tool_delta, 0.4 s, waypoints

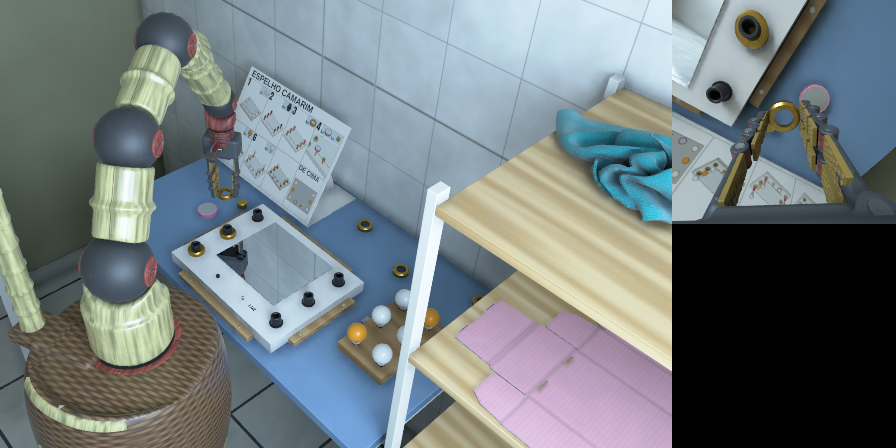R -244 1212 1509, -1 100 2, -98 -1 18, 42. Base. Camera 1307, 3 66 75, 100 -5 0

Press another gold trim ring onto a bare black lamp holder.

R526415496501501500491 B500500500
